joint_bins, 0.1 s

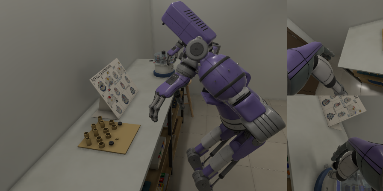R joints -46 52 92 76 113 -78 -82, 173 -686 144, 11 -22 -97, 91 41 1, 30, tips 15 27 124, 24 68 126, 10 75 126, -10 40 66. L joints 138 97 -56 129 90 -109 49, 329 402 340, 0 0 -100, -92 -39 0, 96, tips 15 12 123, 21 -106 124, 4 -106 125, -13 -107 122. Torso joints 367. Base. Camera 394 1044 731, 2 -89 -45, -100 2 -7

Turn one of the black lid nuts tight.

129 129 127 138 125 133 138 71 128 128 128 128 128 128 128 128 128 128 128 128 128 131 128 128 128 130 125 255 128 128 128 128 128 128 128 128 128 128 128 128 128 128 128 128
